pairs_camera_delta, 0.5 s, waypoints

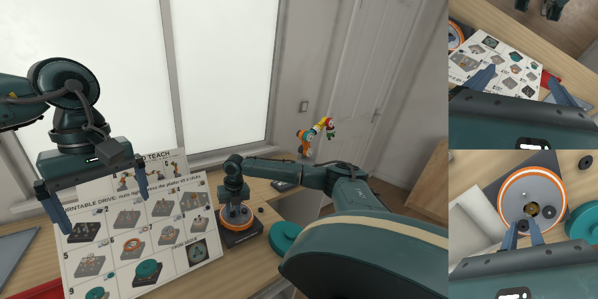R 32 243 628, -1 92 40, 98 -8 20, 24. L -210 105 302, 0 91 40, -74 27 -62, 110. Base. Camera 574, 0 -91 -40

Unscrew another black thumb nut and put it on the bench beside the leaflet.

R: position x=+1 y=+0 z=+0 rotation rx=+0.0 ry=-25.6 rz=-11.3 grip=-5 | L: position x=+0 y=+0 z=+0 | base forward=+0 left=+0 turn_left=+0.0
